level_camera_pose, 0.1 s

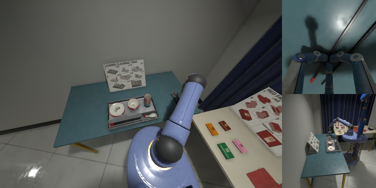R 402 816 556, 1 100 -1, -95 1 -31, 6, tips 0 -12 133, 8 6 132, -9 6 132. Base. Camera 1601, 0 78 63, 100 0 0
R600704389501600499405501469006t500500500i500500500m500500500 B500500500

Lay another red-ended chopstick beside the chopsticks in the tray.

R600703389501600499405501469004t500502498i501499500m500499500
